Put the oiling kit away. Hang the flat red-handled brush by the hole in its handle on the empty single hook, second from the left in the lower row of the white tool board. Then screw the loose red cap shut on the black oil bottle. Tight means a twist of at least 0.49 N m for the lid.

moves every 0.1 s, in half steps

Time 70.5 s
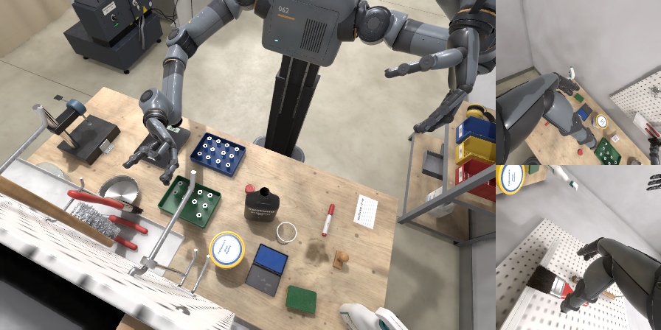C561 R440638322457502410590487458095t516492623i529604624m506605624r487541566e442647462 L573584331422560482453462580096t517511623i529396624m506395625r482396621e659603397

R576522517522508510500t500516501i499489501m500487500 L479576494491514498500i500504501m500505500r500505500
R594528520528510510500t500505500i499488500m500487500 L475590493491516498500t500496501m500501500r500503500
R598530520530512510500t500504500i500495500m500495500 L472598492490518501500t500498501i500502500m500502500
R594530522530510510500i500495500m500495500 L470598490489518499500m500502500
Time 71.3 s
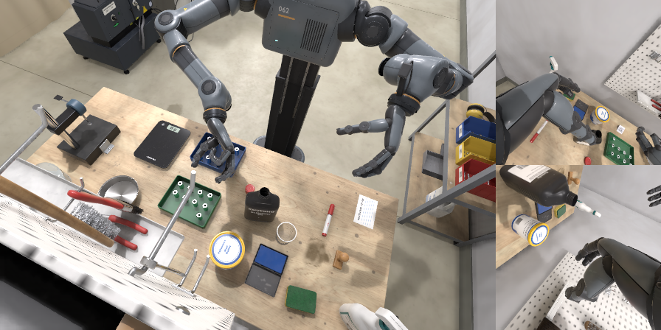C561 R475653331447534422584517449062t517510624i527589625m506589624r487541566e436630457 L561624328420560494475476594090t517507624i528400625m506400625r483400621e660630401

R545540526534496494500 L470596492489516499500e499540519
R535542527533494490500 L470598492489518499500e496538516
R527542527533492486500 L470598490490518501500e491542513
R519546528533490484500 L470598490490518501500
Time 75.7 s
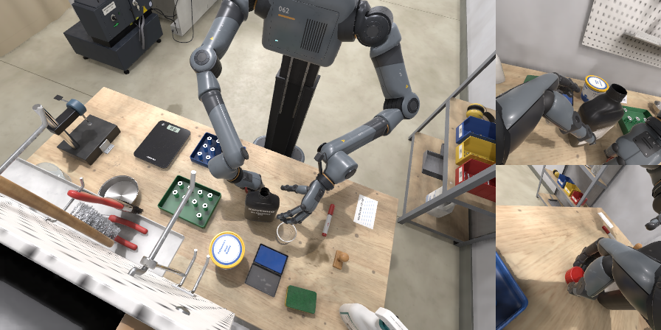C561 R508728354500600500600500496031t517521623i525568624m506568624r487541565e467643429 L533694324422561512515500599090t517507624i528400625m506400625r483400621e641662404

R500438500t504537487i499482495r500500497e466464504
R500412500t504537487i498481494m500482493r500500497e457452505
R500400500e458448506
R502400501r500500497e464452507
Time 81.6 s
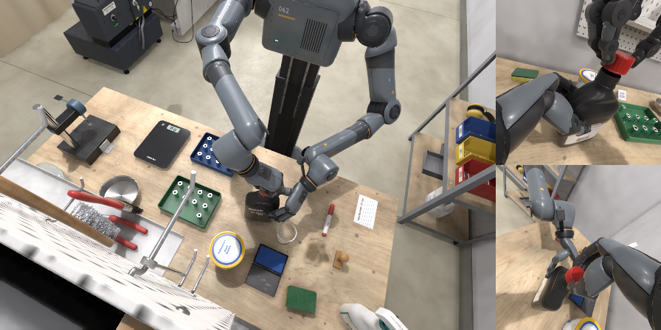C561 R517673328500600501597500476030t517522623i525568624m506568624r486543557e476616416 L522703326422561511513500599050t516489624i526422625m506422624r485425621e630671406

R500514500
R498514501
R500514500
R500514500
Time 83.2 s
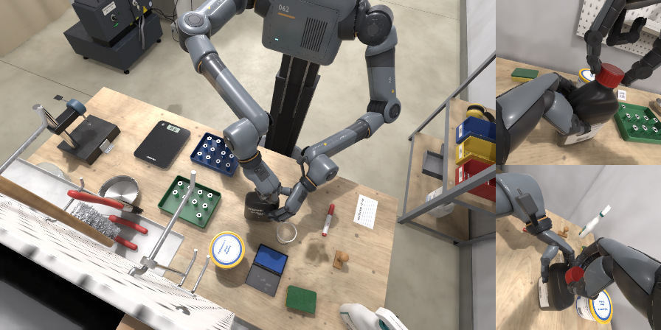C561 R517679327500600500563500422030t517522623i525568624m506568624r486543557e462612423 L522703326422561511514500599050t516488624i526422625m506422625r485425621e630670406

R501508502501572498500e484482509
R499506502501574498500 Le503504497
R498508501500578500500 Lt505461490
R498508501500584500500
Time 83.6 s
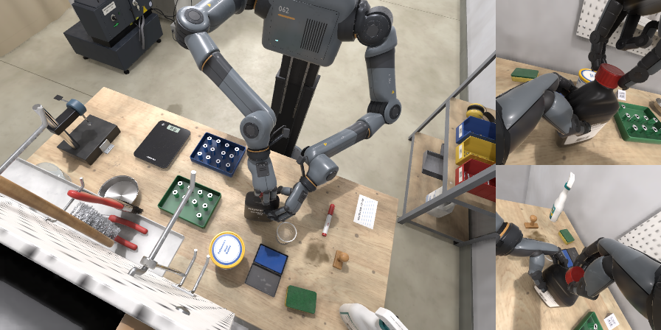C561 R516679327500600500512500401030t516522623i525568624m506568624r486543557e461609424 L522703326422562511514500599050t516489624i526422625m506422625r485425621e630670406

R500508500500590500500
R500508500500594500500e546516473
R498508501502596499500e563510466
R498508501502596499500e575514465
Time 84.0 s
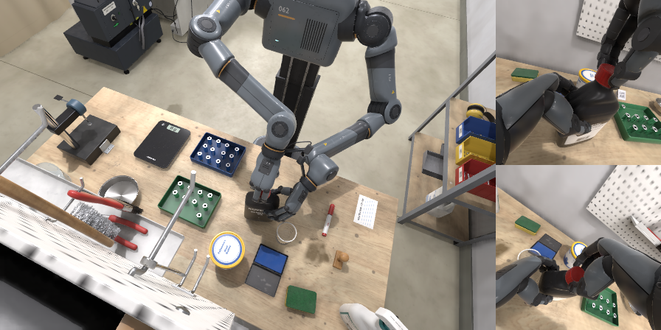C561 R516679327501600500446500416030t516522623i525568624m506568624r486543557e470612419 L522703326422562511514500599050t516489624i526422625m506422625r485425621e630670406

R498508501501596502500e586520468
R499508502501598502500e600524470
R498508501502598499500e612524476
R498508501502586499500e613522487
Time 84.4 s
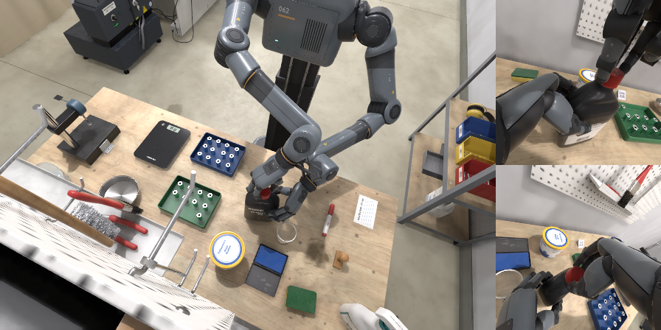C561 R516679327501600499404501470030t516521623i525568624m506568624r486543557e489616413 L522703326422562511514500599050t517489624i526422625m506422625r485425621e630670406

R499508502501566502500e605512493
R501506504501544502500e582504500
hold
hold
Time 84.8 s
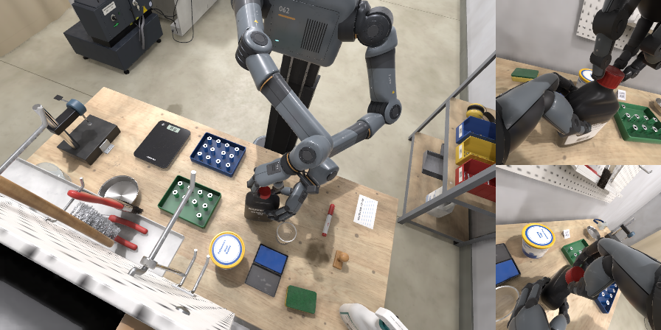C561 R516679327500600499400500496030t516521623i525568624m506568624r486543557e505617412 L522703326422561511514500599050t517489624i526422625m506422625r485426621e630670406

R498506501
hold
Rt502520496i499491498m500491497
Rt500501500i500500501m500499500
Rt500499500i500501500m500501500
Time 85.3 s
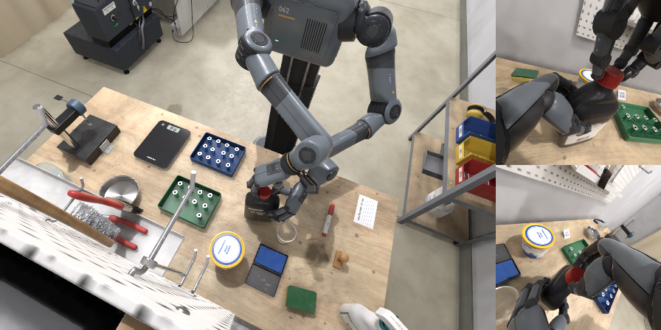C561 R516679327500600499400500496031t516520624i525568625m506569624r486543557e506617412 L522703326422561511514500599050t517489624i526422625m506422625r485426621e630670406

Rt500499500i500502500m500502500
Rt500499500m500502500
Rt500498500i500502500m500503500
Rt500493500i501509500m500508500r500499504
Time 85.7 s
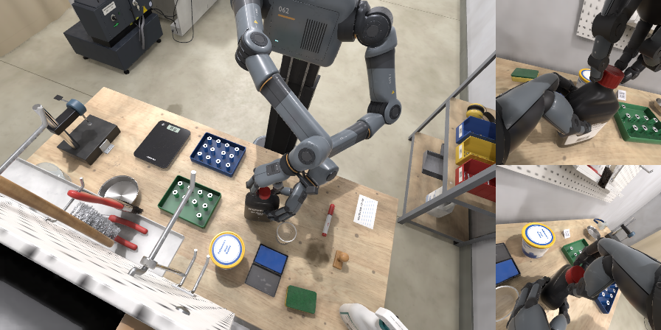C561 R516679327500600499400500496036t516518624i526571625m506571624r486543557e506617412 L522703326422561511514500599050t517489624i526422625m506422625r485426621e630670406

Rt500494500i501510500r500498506
Rt500497500i501507500r500497507
Rt500501500i500501500r500499505
R500500500500492500500r500500504
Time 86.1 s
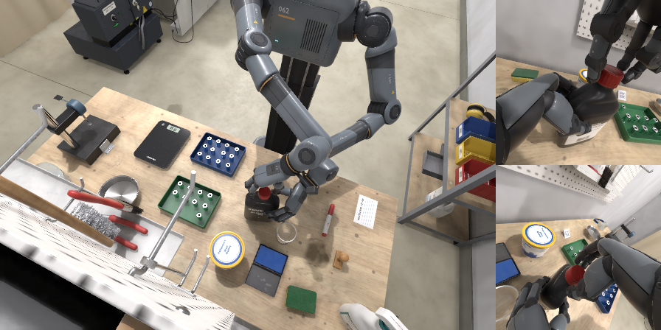C561 R516680327500600500400500496049t516513624i527580625m506578625r487540563e506617412 L522703326422561511513500599050t517489624i526422625m506422625r485426621e630670406

R500500500500476500500e455480497
R498500501500458500500r500500502
R496498501500444500500
R496498501500436500500
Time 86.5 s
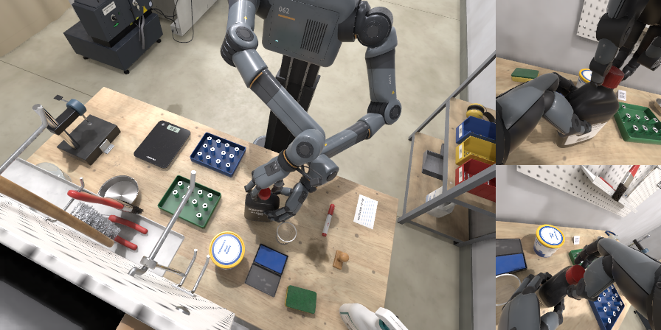C561 R516680327500600499405499468047t516515624i526578625m506578625r487540566e492613412 L522703326422561511513500599050t517489624i526422625m506422625r485426621e630670406

R498500501500434500500
R501500502501432498500e427476516
R502500501501432498500
R500498500500434500500
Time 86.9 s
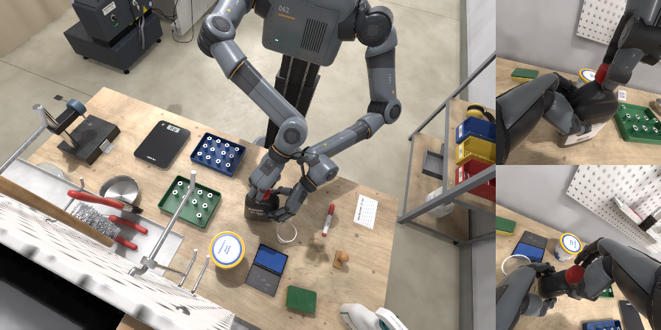C561 R516679327500600500432500426047t516515624i526578625m506578625r487540567e477608416 L522703326422561511513500599050t517489624i526422625m506422625r485426621e630670406

R500500500500434500500
R499498498499434498500e449490524
R500498500499434498500
R500498500499432498500
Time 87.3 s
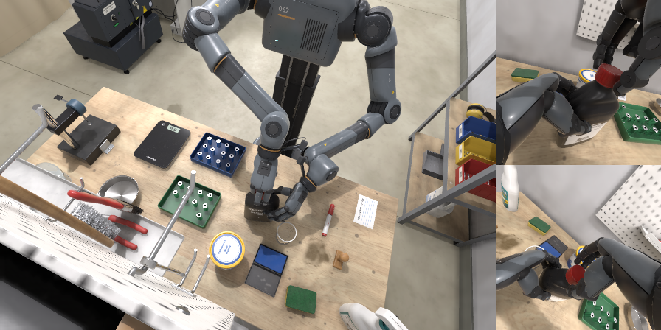C561 R516679327500600500476500403047t516515624i526578625m506578625r487540567e467606420 L522703326422561511513500599050t517489624i526422625m506422625r485426621e630670406

R501498498499434498500e472492517
R499498498500434500500
R499498498500434500500
R499498498499434498500
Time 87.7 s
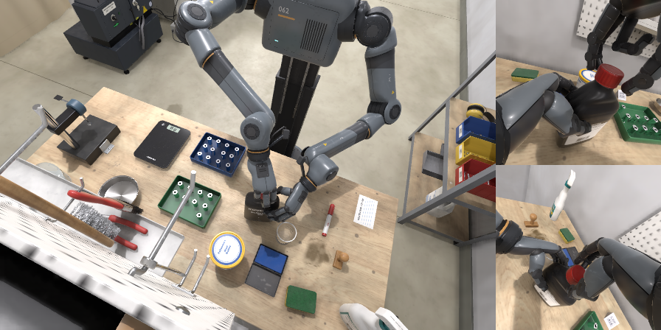C561 R516680327500600501519501402047t516515624i526578625m506578625r487540567e462605423 L522703326422562511513500599050t517489624i526422625m506422625r485426621e630670406

R501498498500434500500
R499498498498434501500
R502498499501432502500
R501498502501432502500
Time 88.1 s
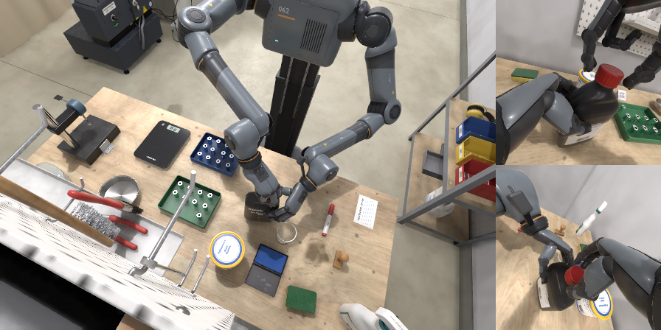C561 R516679326500600501568501427047t516515624i526578625m506579625r487540567e463609422 L522703326422562511513500599050t517489624i526422625m506422625r485426621e630670406

R502498501500432500500
R502500501500446500500
R503500503500472500500
hold
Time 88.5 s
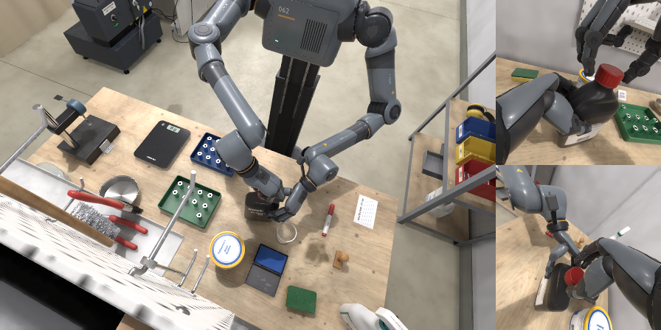C561 R517679327500600501590500456047t516515624i526578625m506579625r487540567e470616419 L522703326422561511513500599050t517489624i526422625m506422625r485426621e630670406

Lt503461490r500506498
hold
hold
hold
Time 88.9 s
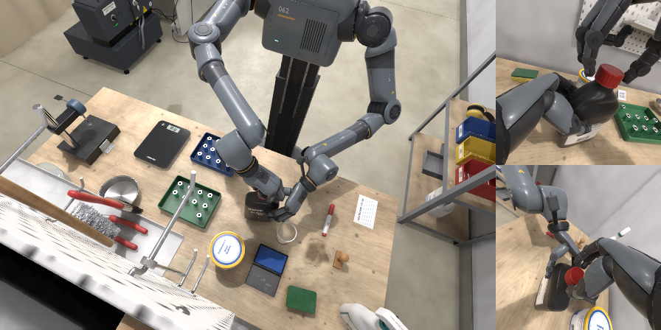C561 R517679327500600500590500457047t516515624i526578625m506579625r487540567e470616419 L522703326422561511513500599050t517489624i526422625m506422625r485426621e630670406

R500500500
R498500501
hold
hold
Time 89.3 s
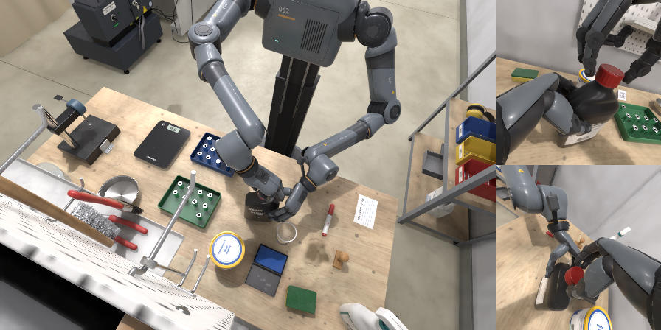C561 R517679327500600500590500456047t516515624i526578625m506579625r487540567e470616419 L522703326422561511513500599050t517489624i526422625m506422625r485426620e630670406

hold
Rt500503500i500497500m500497500
Rt500505500i500495500m500495500
Ri499495500
Rt500505500i499494500m500495500
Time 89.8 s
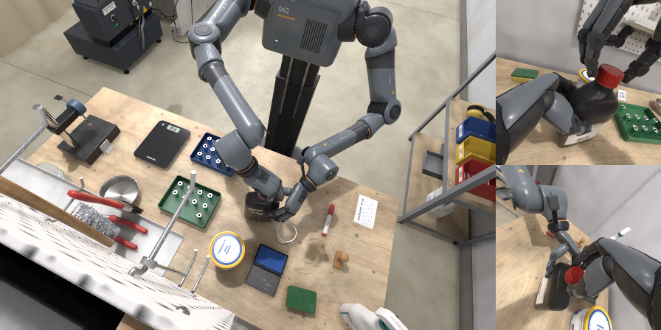C561 R517679327500600500590500456041t516518624i526575625m506575625r487540567e470616419 L522703326422561511513500599050t517489624i526422625m506422625r485426620e630670406

Rt500499500i499494500m500495500
Rt500499500i499494500m500495500
Ri500499500m500495500
Rm500495500
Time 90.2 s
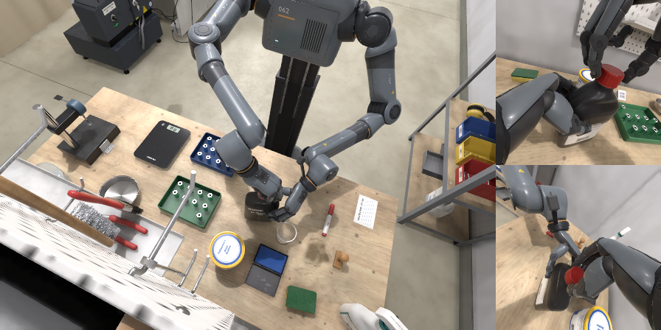C561 R517679327500600500590500456035t516517624i526570625m506568625r487540567e470616419 L522703326422561511513500599050t517489624i526422625m506422625r485426620e630670406

Rm500495500
Rt501515497i499491498m500495498r500500499
Rt503529493i499484496m500489495r500500497
Rt504540486i498480493m500484492
R500498500500504500500t504535489i499482494m500485493r500500497
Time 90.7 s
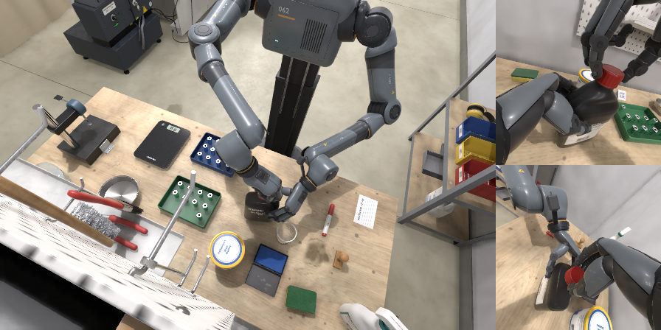C561 R517679327500600500590500457030t516520623i525568625m506567624r487540564e470616419 L522703326422561511513500599050t517489624i526422625m506422625r485426620e630670406

R500498500500520500500t503528492i499485496m500488495r500500497e480482510
R498498501500540500500t504526493i499487496r500500497
R498498501500556500500r500500497
R498500501500566500500t504527493i499486496r500500497
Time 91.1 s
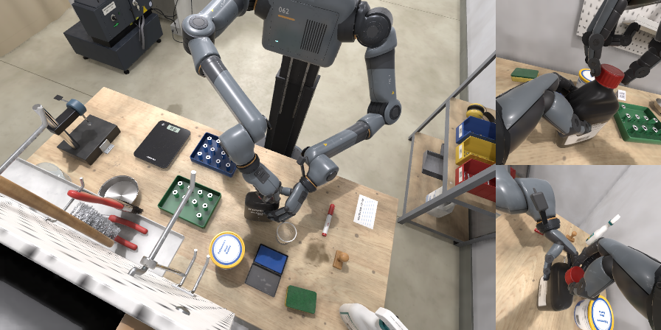C561 R517679327500600501576501435031t516520623i525568625m506567624r487540561e465611421 L522703326422561511514500599050t517489624i526422625m506422625r485426620e630671406

R499500502499568498500t504531491i499484495m500486494 Lt502461490r500505499
R499500502499566498500t505534488i499482494m500484493r500501498e490464507
R499502502501566498500t505536488i498481494m500483493r500501498e486508508
R498502501500572500500
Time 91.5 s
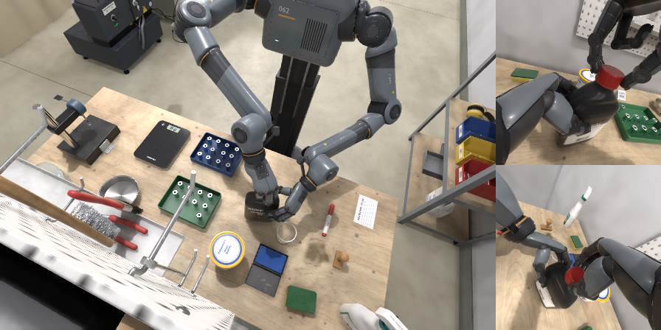C561 R516679327500600501542501409030t516521623i525568625m506567624r487541558e461605423 L522702326422561511514500599050t516489624i526422625m506422625r485426620e630670406

R496502499500580500500r500501499
R498502501500582500500
R498502501500582500500
R498502501500582500500
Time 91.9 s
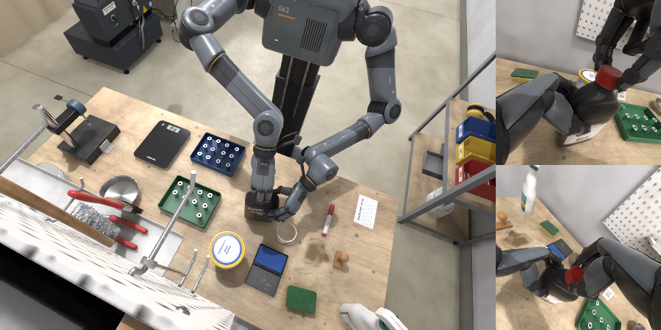C561 R516679327501600500478500402030t516521623i525568625m506567624r487542557e465609421 L522702326422562511514500599050t516489624i526422625m506422625r485426620e630670406

R498502501500582500500
R498502501500582500500e564512470
R498502501502578499500
R498502501502562501500t511537487m500482492r500501499 Lt506461491r500505499
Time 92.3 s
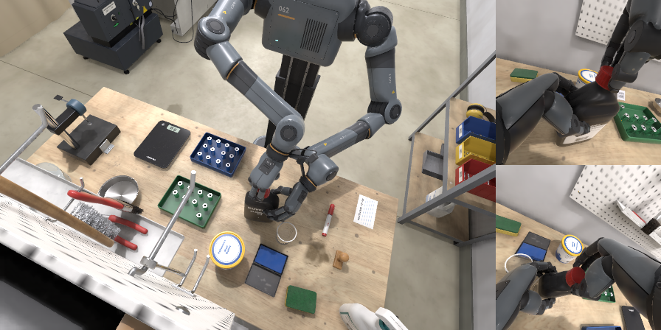C561 R516679327501600499427500431030t509521623i525566624m506568624r487542557e477612416 L522702326422561511514500599050t514489623i526423625m506422625r485425621e630670405

R498502501501544502500
R496500501501524502500t516537487
hold
Rt518538487i499484495
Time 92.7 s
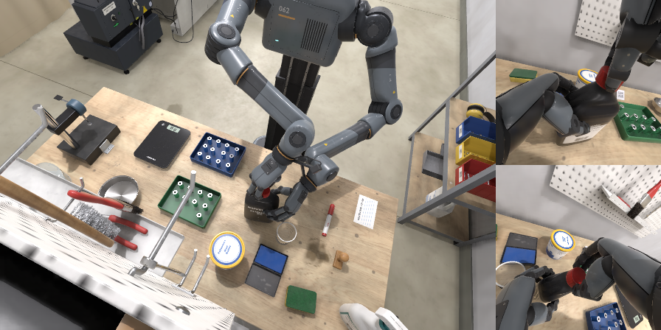C561 R516679327500600499416500446029t507520623i525565624m506568624r486543556e483613414 L522702326422561512515500599050t514489623i526423625m506421625r485424621e630670405

hold
R498502501502506499500t519538487 Lt508461490m500514496
R500502500502518499500
R498502501500524500500t518538486
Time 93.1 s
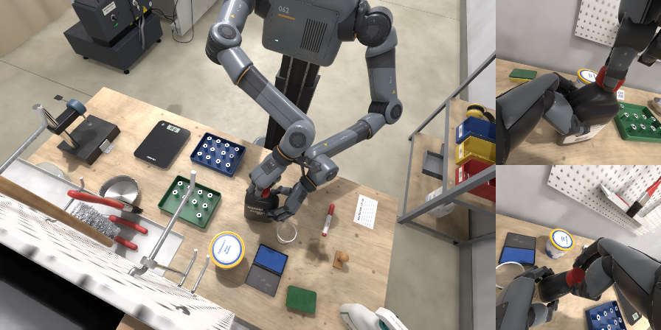C561 R516679328500600500415500448030t510520623i525565624m506568624r486543556e484614414 L522702326422561512515500599050t514489623i526423625m506422625r485424621e630669405

R500502500500518500500
R498502501
Rt518538486
hold
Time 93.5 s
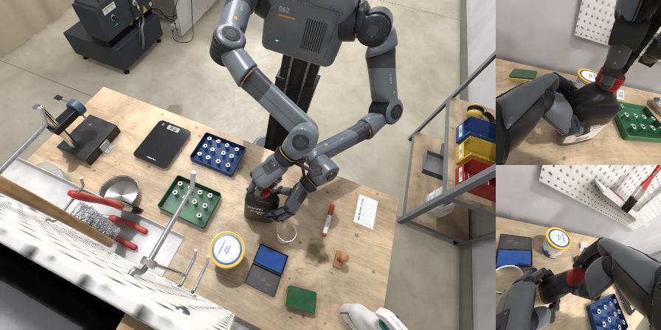C561 R516679328500600499410499455029t511520623i525565624m506568624r486543556e486614413 L522702326422561512516500599050t514489623i526423625m506421625r485424621e630669405

R498502501501508498500e508496498 Lt509461490r500505499
R498502501501524498500
R498502501500534500500
R500502500500526500500
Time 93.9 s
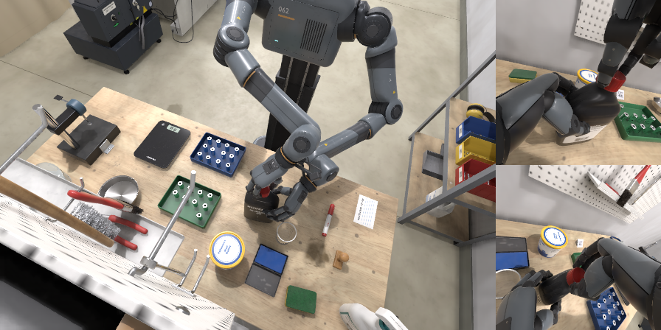C561 R516679328500600499406500466030t513520623i525565624m506568624r486543556e490615412 L522702326422561512516500599050t514489623i526423625m506421625r485424621e631670405

hold
Rt517539486 Lt510461490r500505499
hold
Rt512526493i499490497m500487495 Lt507473496i499515497m500509498r500504500
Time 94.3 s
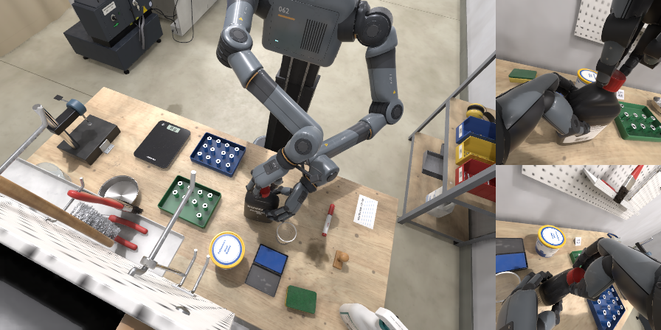C561 R516679328500600499405500469030t514520623i525564624m506568624r486543556e491615412 L522702326422561512516500599050t515489623i526423625m506421625r485424621e631669405

Rt502506499i500498499m500497499 Lt502494500i500503500m500502500r500501500
Rt494497500i500502500m500501500 Lt499500500i500499500m500499500r500499500
Rt494497500i500503500m500501500 Lt499500500i500498500m500498500r500498500
Rt495497500i500503501m500502500 Lt499500500i500497500m500497500r500497500
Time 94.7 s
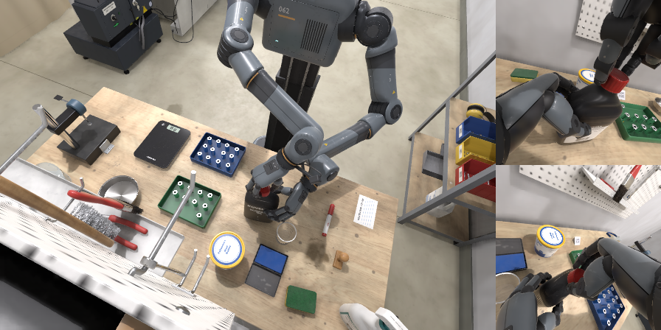C561 R516679328500600499404500471032t517518624i525565624m506570624r486543556e492615412 L522703326422561511514500599055t515492623i526422625m506420625r485424621e630670405

Rt496498499i500503500m500502500 Lt499501500i500497500m500497500r500496500
Rt498495499i501508500m500507500r500499503 Lt500504500i501493500m500494500r499492500
Rt501492499i501513500m500512500r500499505 Lt502508500i501489500m500489500r499488500
Rt502495500i501512500m500509500r500499505 Li501489500m500490500r499487500
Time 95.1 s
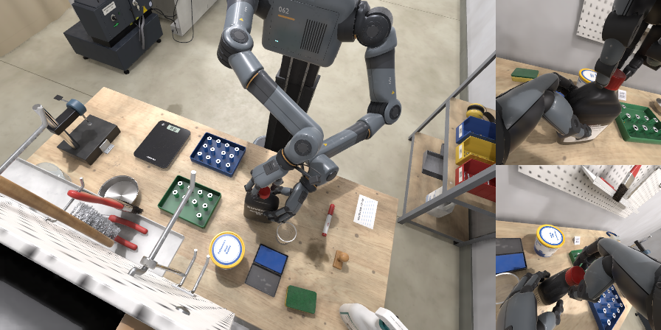C561 R516679328500600499404500472041t514515623i526571624m506574624r487542557e492615412 L522703326422562511514500599062t514494623i527417625m506416625r484418621e630671406

Rt502498501r500499505 Lt502504500
Rt502501501i500503500r500499505
Rr500499505
R498494501 L504496499t500499500
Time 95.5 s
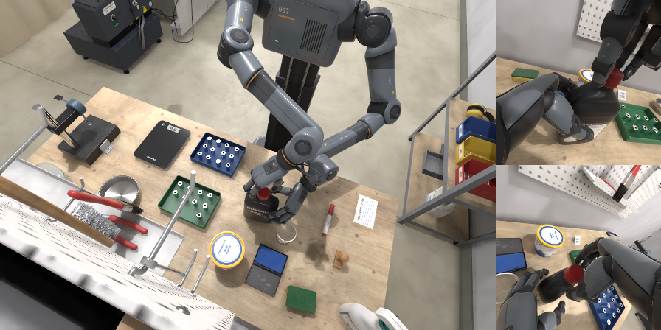C561 R516679328500600499404500472053t516511624i527581624m506581624r487541565e492615412 L522703326422561511513500599076t517500623i528408625m506407625r483407621e630671406

R498480501t500501500 L518484499
R499462502t500501500 L533472498
R500446513 L544464499
R500438521e471462502 L549458502
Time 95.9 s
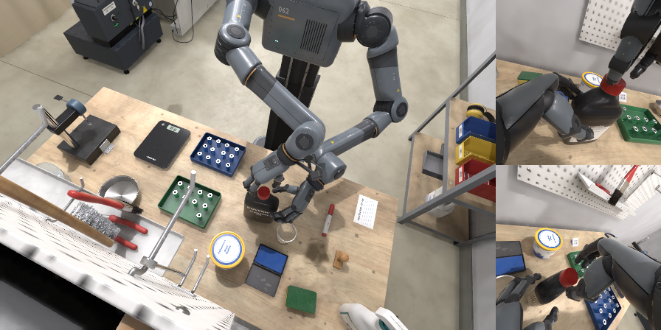C561 R515672329500600499404500471052t517512624i527581624m506581624r487541566e489612412 L528698325422561511513500599075t517499623i528408625m506407625r483407621e636667406

R497436526e470460505 L549456510e528478502
R497436526e473464506 L550452514e555462508
R497448524e477474507 L550452520e563454508
R499460519 L548452521e558454512
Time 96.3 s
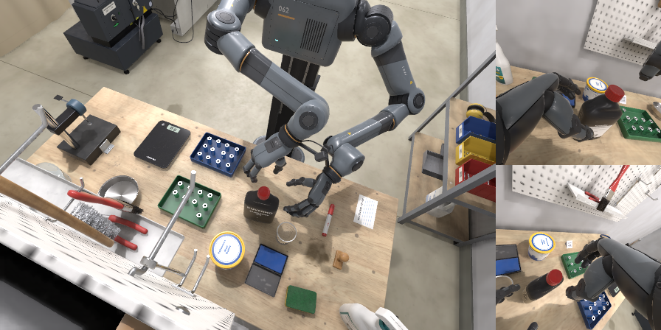C561 R515659334500600499404500472052t517512624i527581624m506581624r487541566e483604414 L539688328422562510513500599075t517499623i528408625m506407625r483407621e648659408

R501480510 L540460521500500500500e544464516
L529470518e533472513
L514484510
hold
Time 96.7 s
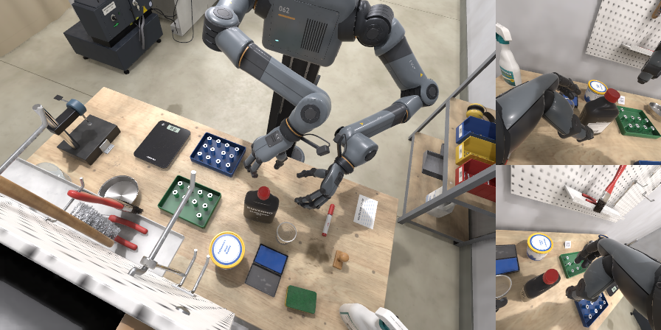C561 R515657335500600499404500471052t517512624i527581624m506581624r487541566e482603414 L546681332422562510513500599075t517499623i528408625m506407625r483407621e655654411

hold
hold
hold
hold
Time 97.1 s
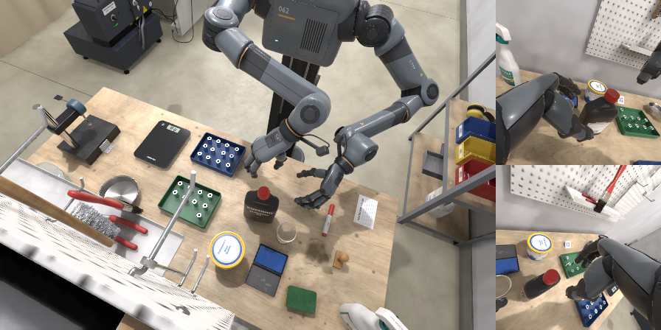C561 R515657335500600499404500471052t517512624i527581624m506581624r487541566e482603414 L545681332422562510513500599075t517499623i528408625m506407625r483407621e655654411

hold
hold
hold
hold
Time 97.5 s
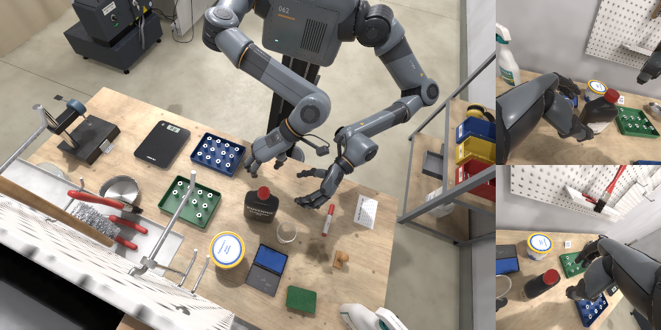C561 R515657335500600499404500471052t517512624i527581624m506581624r487541566e482603414 L545681332422562510513500599075t517499623i528408625m506407625r483407621e655654411

hold
hold
hold
hold
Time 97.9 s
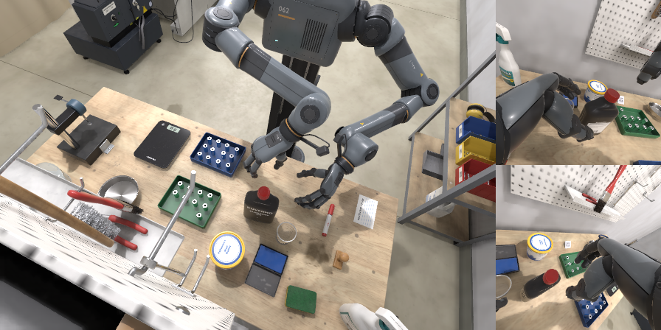C561 R515657335500600499404500471052t517512624i527581624m506581624r487541566e482603414 L545681332422562510513500599075t517499623i528408625m506407625r483407621e655654411

done
